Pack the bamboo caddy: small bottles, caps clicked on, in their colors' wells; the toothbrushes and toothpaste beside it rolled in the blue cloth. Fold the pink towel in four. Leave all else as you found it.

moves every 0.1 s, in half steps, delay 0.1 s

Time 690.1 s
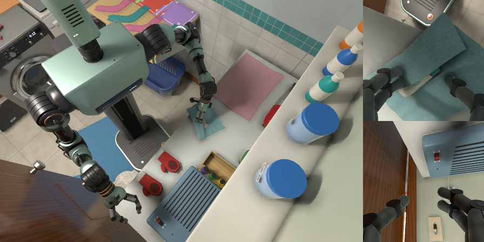C568 R448735240549564441577500564045t500468645i512531646m488530646e371744316 L530786372492597479536522591065t500542646i512459647m488459647e509713458

L495502503500518500500
L495500503500514500500
hold
Lt500500499
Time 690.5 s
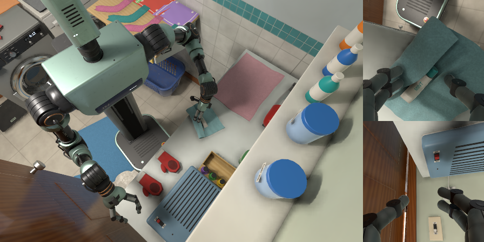C568 R448735240549564441577500564045t500468645i512531646m488530646e371744316 L529786373489597481547522585065t500542646i512459647m488460647e509714458

hold
hold
hold
L502488501496496499500t500501500m500499500
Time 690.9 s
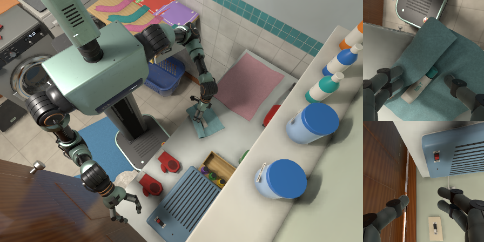C568 R449735240549564441577500564045t500468645i512531646m488530646e371744316 L529786373488597481548523585065t500542645i512459647m488460647e509713458

L503476503494492501500t500503501i500498500m500497500
L503480503497486500500
L503490497500480500500t500504501i500496500m500496500
L502496494503476500500i500496500
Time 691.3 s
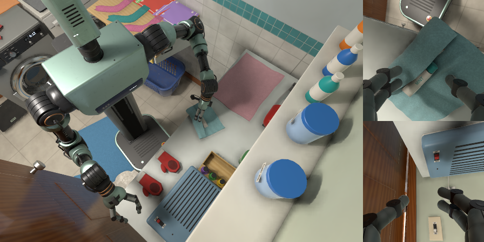C568 R449735240549564441577500564045t500468645i512531646m488530646e371744316 L530783373490597478540525588069t500544646i512458647m488457647e515706460

L504498493504476498500t500504500i500495500m500496500
L506498492504474498500
L506498492504474498500t500504500i500496500m500495500
L508498494504476498500i500497500
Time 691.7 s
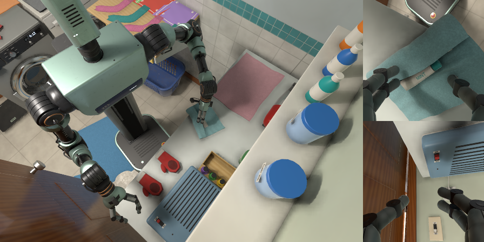C568 R448735240549564441577500564045t500468645i512531646m488530646e371744316 L531783371495598479523522595077t500548646i512454647m488454647e512710459

L506498492503476500500t500504500i500496500m500496500
L506498492503474500500i500496500m500497500
L506498492504474498500t500504500i500496500m500497500
L508498494506474499500t500504500i500496500m500496500
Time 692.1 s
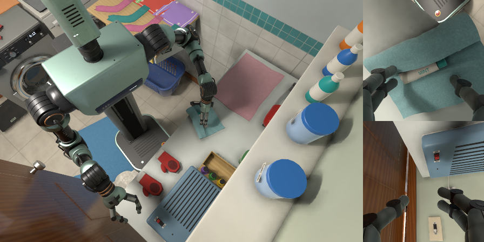C568 R449735240549564441577500564045t500468645i512531646m488530646e371744316 L533783370499598481505519598085t500552646i512449647m488450647e509716456

L508498494507476501500
L509498495507476501500t500503500i500496500m500496500
L511500496507476501500t500503500
L511502499507476501500t500504500i500496500m500496500
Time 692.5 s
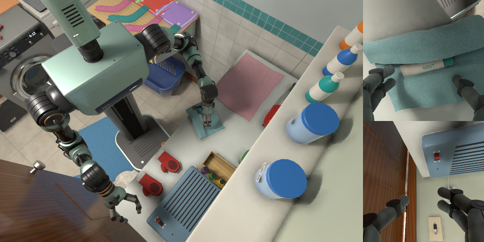C568 R449735240549564441577500564045t500468645i512531646m488530646e371744316 L536783368501599486486514598092t500555646i512446647m488446647e506723451

L511502499507476501500
L511504499507476501500t500504500i500496500m500496500
L511504499507476501500
L510506501509480502500t500503500i500497500m500496500
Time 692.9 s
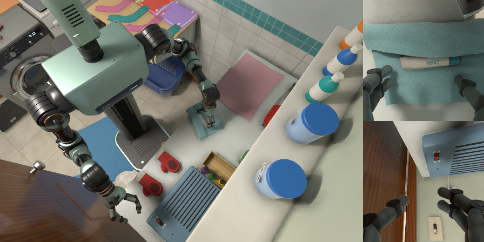C568 R448735240549564441577500564045t500468645i512531646m488530646e371744316 L539784368502600491469509595100t500560646i512442647m488442647e504728445

L507508501509484502500t500503500i500497500
L506512499509488502500
L503512500509492502500
Lm500499499
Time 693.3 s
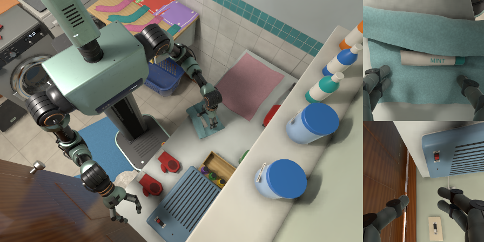C568 R448735240549564441577500564045t500468645i512531646m488530646e371744316 L541786368501600498458502591107t500563646i512439647m488439647e502732439

hold
L499498502500500500500
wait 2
L499502502
L499504502
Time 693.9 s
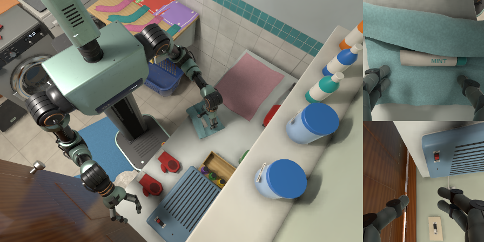C568 R448735240549564441577500564045t500468645i512531646m488530646e371744316 L541787368500600499457501590107t500563646i512439647m488438646e501734437

L497506500
L497504500
L499504502
L499506502t500499499
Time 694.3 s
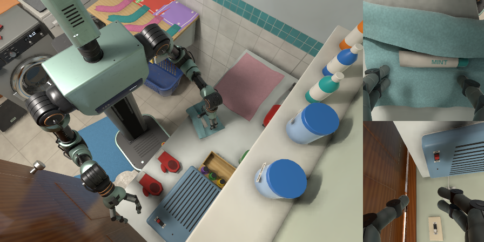C568 R448735240549564441577500564045t500468645i512531646m488530646e371744316 L541788368500600500457501590107t500563646i512439647m488438646e500734437

L499498502
hold
hold
hold
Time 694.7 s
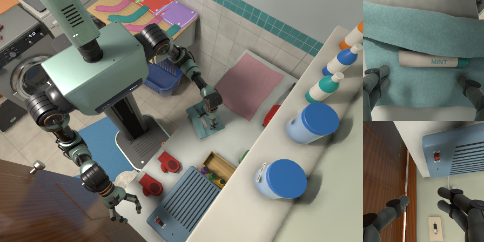C568 R448735240549564441577500564045t500468645i512531646m488530646e371744316 L541788368500600500457501590107t500562645i512438647m488438646e500734437

hold
Lt500500501
hold
L504500495500496500500
L509500489500490500500i500500499
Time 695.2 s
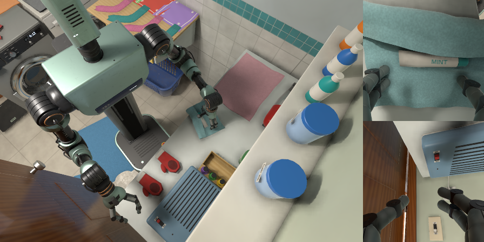C568 R448735240549564441577500564045t500468645i512531646m488530646e371744316 L541788368500600500457501590107t500563646i512438647m488438646e500734437

L516500484500486500500
L523502482500484500500
L524500481500480500500
L521500481498478499500
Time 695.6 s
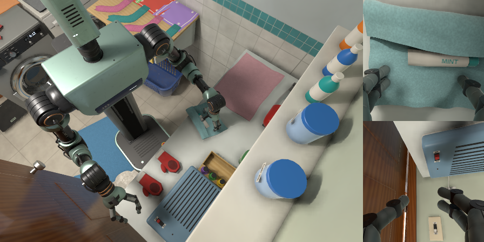C568 R448735240549564441577500564045t500468645i512531646m488530646e371744316 L545788364500600500448500585108t500564646i512439646m488438646e501736432

L518502484498478499500t500498500i500499500
L517502488500478500500
L515500492500478500500t500497500
L515500494500478497500m500501501
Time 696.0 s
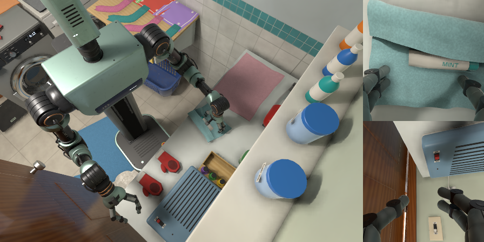C568 R448735240549564441577500564045t500468645i512531646m488530646e371744316 L549789361500600500434500575107t500563645i512439646m488438646e503737426

L515502497500478497500i500499501
L514502499500478500500
L511502499500478500500
L511502499500478500500i500499500
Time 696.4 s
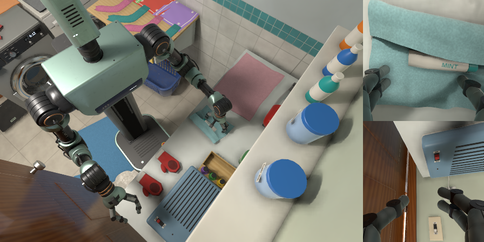C568 R448735240549564441577500564045t500468645i512531646m488530646e371744316 L552789360501600500423501564107t500563645i512439647m488439647e505737424

L509502502500478500500t500498501
L506502502500478500500
L502502504500478500500
L499502504500476500500
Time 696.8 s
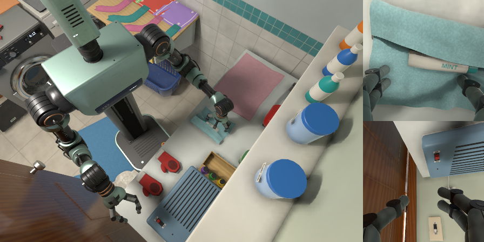C568 R448735240549564441577500564045t500468645i512531646m488530646e371744316 L554788360501600500414501551106t500562646i512439647m488439647e506736423

L495502506500476500500
L495502506500478500500
L494502508500478500500t500501500
L494502508500476500500m500501500
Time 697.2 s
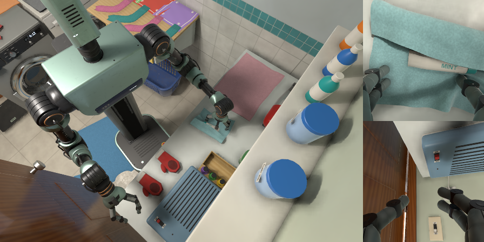C568 R448735240549564441577500564045t500468645i512531646m488530646e371744316 L553788360501600500407501536106t500561646i512438647m488438647e506736424

L494502508500478500500
L491502508500478500500
L491502508500478500500
L490502509500478500500
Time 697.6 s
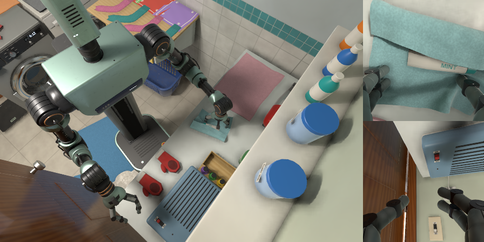C568 R448735240549564441577500564045t500468645i512531646m488530646e371744316 L552788361501600500402501520106t500562646i512438647m488438647e506736426

L490502509500478500500t500501500m500501500
L488502508500478500500i500500499
L485502508500478500500
L484502510500478500500t500502499
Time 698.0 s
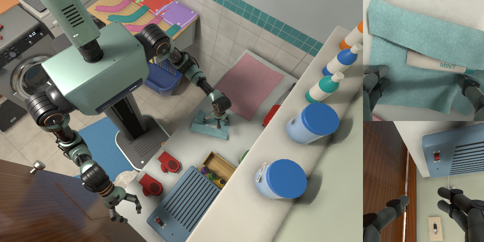C568 R448735240549564441577500564045t500468645i512531646m488530646e371744316 L551788363501600500400501504106t500562646i512438646m488439647e505736428

L483504512500478500500
L481502513500478500500
L478502513500476500500m500501500
L478502513500478500500i500500501
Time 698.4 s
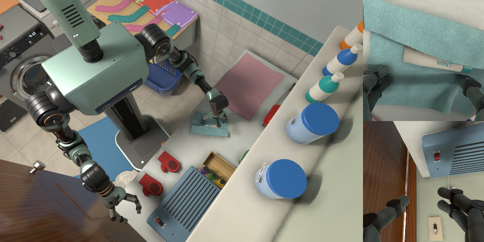C568 R448735240549564441577500564045t500468645i512531646m488530646e371744316 L547789365501600500401501488108t500563645i512438646m488438647e504735430

L477502515500478500500
L479502516502478501500m500501500
L477502515502478501500
L477502515500478500500
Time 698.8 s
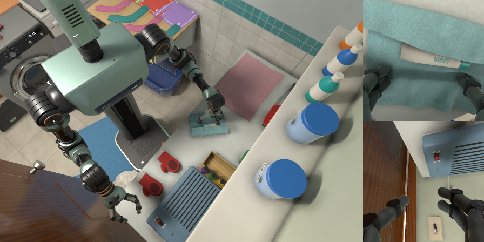C568 R448735240549564441577500564045t500468645i512531646m488530646e371744316 L544789367501600500404501472108t500563645i512438647m488438646e502735434

L477502515500478500500t500500501i500501500
L479502516500478500500
L476502516500478500500i500502501
L475504518502478501500i500501500
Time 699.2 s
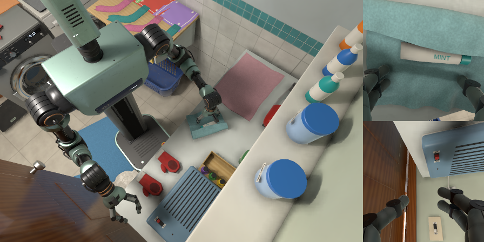C568 R448735240549564441577500564045t500468645i512531646m488530646e371744316 L539789369501600500410501457107t500563646i512438647m488438646e500734438

L475502518502478501500
L475502518500478500500i500501500
L477502518500480500500m500501501
L479502516502482501500
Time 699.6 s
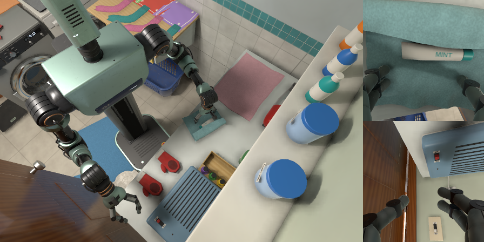C568 R448735240549564441577500564045t500468645i512531646m488530646e371744316 L535789372501600500418501443107t500563646i512439647m488438646e498732442

L481502513502486501500
L483502512500490500500
L490502509500494500500
Lt500500499
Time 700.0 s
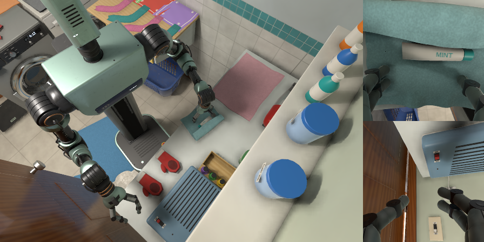C568 R448735240549564441577500564045t500468645i512531646m488530646e371744316 L532788374501600500424501435107t500563646i512439647m488438647e497730445

hold
hold
L495502503
L492502506500496500500m500501500
L490502509500494500500
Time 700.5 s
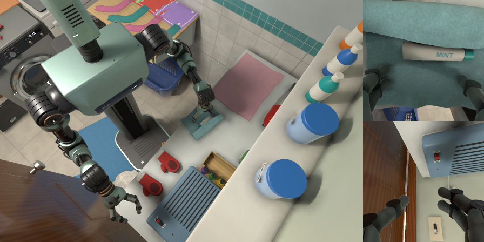C568 R448735240549564441577500564045t500468645i512531646m488530646e371744316 L532789374501600501424501435107t500563645i512439647m488438647e496730446

L487502513502494501500t500500501
L484502513502494501500
L484502513502492501500t500499501m500501500
L483502514502492501500i500499500
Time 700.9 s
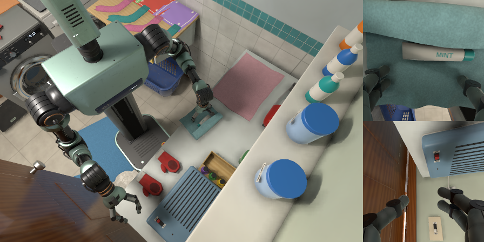C568 R448735240549564441577500564045t500468645i512531646m488530646e371744316 L530789376501600501427501431107t500563645i512439647m488439647e495730447

L483502514500492500500
L483502514500492500500
L482502516502492501500
L482502516502492501500
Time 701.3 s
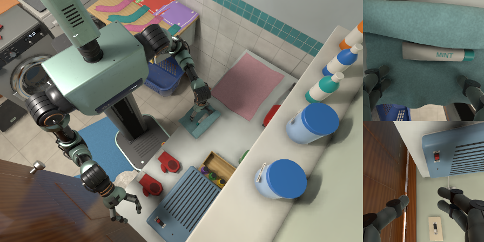C568 R448735240549564441577500564045t500468645i512531646m488530646e371744316 L527789378500600501432501427107t500563646i512438647m488439647e495728450

L483502514500492500500
L487502513500494500500
L488502511502496501500m500500499
L491502508502496501500
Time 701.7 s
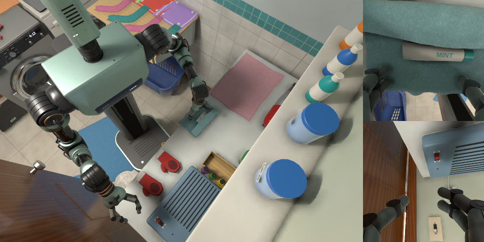C568 R448735240549564441577500564045t500468645i512531646m488530646e371744316 L524789380500600501437501423107t500563646i512438647m488439647e494726453

Lm500499500
Lt500499500
hold
L496502505
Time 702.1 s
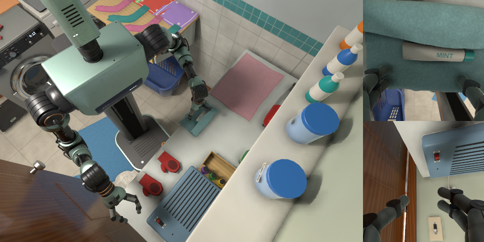C568 R448735240549564441577500564045t500468645i512531646m488530646e371744316 L524789381500600501438501421107t500563646i512438647m488438646e494725454

L496500505500502500500
L496488505500510500500t500500501
L496476505500518500500t500501500i500498500m500498500
L497470503498524499500t500502500
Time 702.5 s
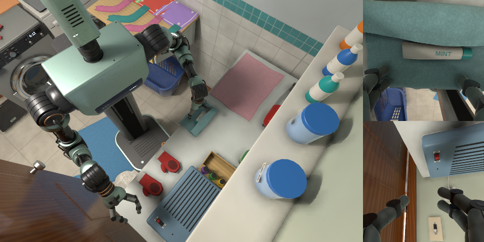C568 R448735240549564441577500564045t500468645i512531646m488530646e371744316 L523787381500600501434501424107t500562646i512438647m488438646e495724455

L497468500497528497500t500502500
L496472502497530495500t500502500
L494478501496532492500t500502500i500499500m500499500
L492482501496534489500
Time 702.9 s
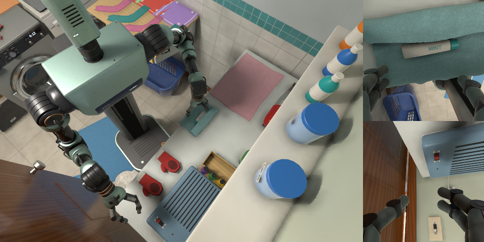C568 R449735240549564441577500564045t500468645i512531646m488530646e371744316 L523781381503600499420502440111t500565646i512436647m488436646e501718458

L490484502496534489500t500501500i500498500m500498500
L489484504496534489500t500501500
L490486502498532490500t500501500i500498500m500498500
L490490502496532492500t500501500i500499500
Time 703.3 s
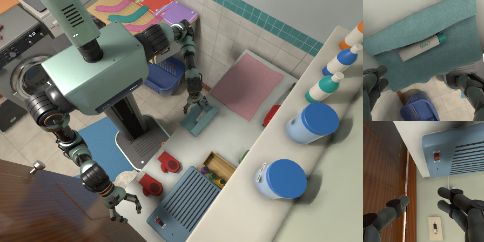C568 R448735240549564441577500564045t500468645i512531646m488530646e371744316 L522778381510599494408507462115t500566646i512434647m488435646e502713462

L490494502495532491500t500501500i500499500m500499500
L490494502496532489500t500501500
L490496502496534489500t500501500i500499500m500499500
L492498504499532486500t500501500
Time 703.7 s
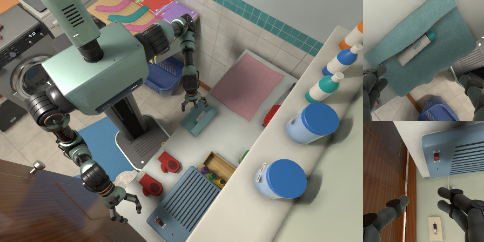C568 R449735240549564441577500564045t500468645i512531646m488530646e371744316 L520777382515598489402514485117t500568646i512433647m488433646e504707466

L495500503501528483500t500501500i500499500m500499500
L495500503503528481500t500501500i500499500m500499500
L493502502504528480500t500501500i500499500m500499500
L493504502504528480500t500501500i500499500
